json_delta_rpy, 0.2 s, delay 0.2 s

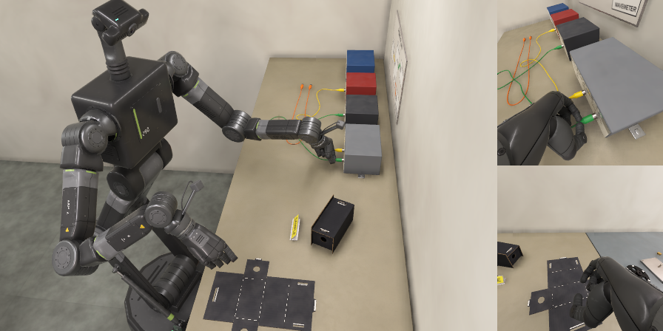R 470 -289 173, 14 40 -91, 94 -34 0, 12, tips 17 28 106, 18 66 107, 6 44 74, -10 40 66, -21 39 60. L 575 366 21, 43 -8 -90, 25 -95 20, 0, tips 17 -39 106, 19 -54 108, 6 -46 62, -10 -43 56, -22 -42 50. Base. Camera 924 -956 1112, -37 69 -63, 90 42 -7

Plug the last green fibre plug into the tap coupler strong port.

{"left": {"thumb": {"thumb_x": -1.0, "thumb_y": 9.5, "thumb_z": 3.4}, "index": {"index_x": -2.1, "index_y": -11.9, "index_z": 4.3}, "middle": {"middle_x": 0.0, "middle_y": 1.0, "middle_z": 5.1}, "ring": {"ring_x": 1.3, "ring_y": 3.1, "ring_z": 3.2}, "little": {"little_x": 0.5, "little_y": 2.0, "little_z": 3.2}}}
